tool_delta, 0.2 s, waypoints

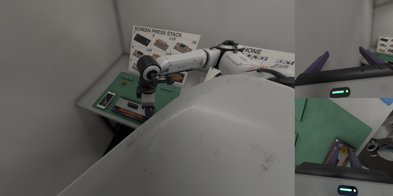R 1 458 273, 0 100 1, 0 1 -100, 37. L -480 80 -120, -31 11 94, 95 0 31, 128. Base. Head -42 52. Camera 507, 0 79 61, 100 0 0

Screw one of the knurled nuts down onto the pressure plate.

R500500500500500500486 B500500500 E500500
